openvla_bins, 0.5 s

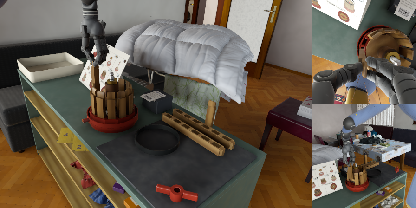R -267 -189 1019, -2 89 45, 86 24 -44, 2, tips 0 -12 176, 15 12 178, -15 13 177. Base. Camera 600, 6 -88 -47

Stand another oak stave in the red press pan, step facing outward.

128 157 138 130 112 119 0 128 128 128 128 128 128 128 128 128 128 128 128
